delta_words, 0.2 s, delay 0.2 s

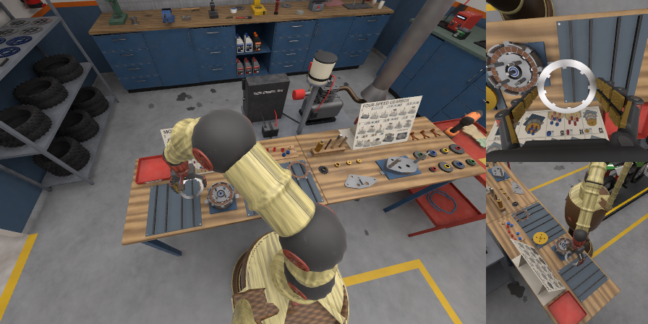R -255 806 388, -1 100 0, -99 -1 -16, 121. Base. Camera 925, 0 83 56, 100 0 0

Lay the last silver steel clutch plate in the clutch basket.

R right 99 up 9 near 5 cw 1 tipright 1 close 5
